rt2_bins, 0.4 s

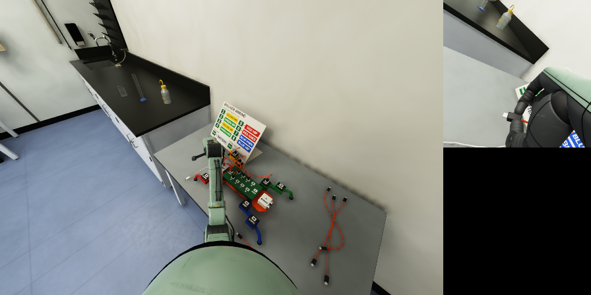R 747 79 153, 28 1 -96, 94 20 27, 1, tips 22 41 128, 25 67 131, 8 54 76, -13 52 68. Base. Head 0 44. Camera 112 0 807, 72 0 -69, 0 -100 0

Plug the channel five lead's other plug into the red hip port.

0 96 103 158 45 103 166 255 128 128 128 128 128 128 128 128 128 128 128 128 128 128 128 128 128
